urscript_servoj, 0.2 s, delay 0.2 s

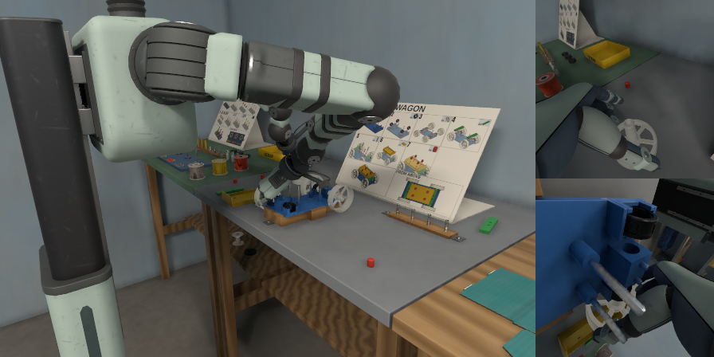R joints 80 25 72 99 35 -21 139, 378 62 47, 26 80 -54, -91 2 -40, 49, tips 12 -3 105, 12 80 106, 6 38 53, -9 36 47. L joints 102 10 36 85 58 30 77, 624 217 73, 58 -17 -79, -27 -96 0, 60, tips 13 10 103, 13 -88 104, 5 -36 62, -8 -34 55. Torso joints 758. Base. Camera -120 -728 374, 51 81 -28, 84 -54 -4
servoj([1.3955, 0.4328, 1.2607, 1.7284, 0.6131, -0.3643, 2.4195]) # right
rq_move(99) # right
set_thumb([0.012, -0.003, 0.105]) # right
set_index([0.012, 0.080, 0.106]) # right
set_middle([0.006, 0.038, 0.053]) # right
set_ring([-0.009, 0.036, 0.047]) # right
servoj([1.7887, 0.1672, 0.6249, 1.4763, 1.0172, 0.5314, 1.3378]) # left
rq_move(66) # left
set_thumb([0.013, 0.010, 0.103]) # left
set_index([0.013, -0.088, 0.104]) # left
set_middle([0.005, -0.036, 0.062]) # left
set_ring([-0.008, -0.034, 0.055]) # left
set_torso([0.758])
set_base([0.000, 0.000, 0.0000])

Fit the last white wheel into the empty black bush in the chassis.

servoj([1.4008, 0.4644, 1.2530, 1.7485, 0.6137, -0.3709, 2.4068]) # right
rq_move(148) # right
set_thumb([0.013, 0.018, 0.106]) # right
set_index([0.014, 0.060, 0.107]) # right
set_middle([0.006, 0.038, 0.052]) # right
set_index([0.013, -0.089, 0.104]) # left
set_base([0.000, 0.000, -0.0001])
